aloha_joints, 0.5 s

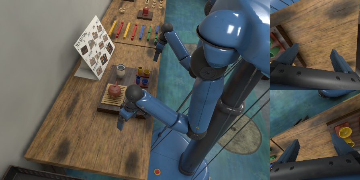R joints 32 -10 130 0 -113 -28, 331 -372 152, 11 -6 -99, 7 100 -6, 94. L joints 3 -16 135 0 -113 -22, 332 229 152, 10 0 -99, 32 95 3, 94. Torso joints 727. Base. Camera 162 761 985, 18 -66 -73, -94 -34 8
[0.058, -0.284, 2.360, 0.005, -1.975, -0.386, 1.00, 0.560, -0.173, 2.266, 0.004, -1.966, -0.487, 1.00, 0.727, 0.000, 0.000, 0.000]

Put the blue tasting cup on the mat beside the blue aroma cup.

done
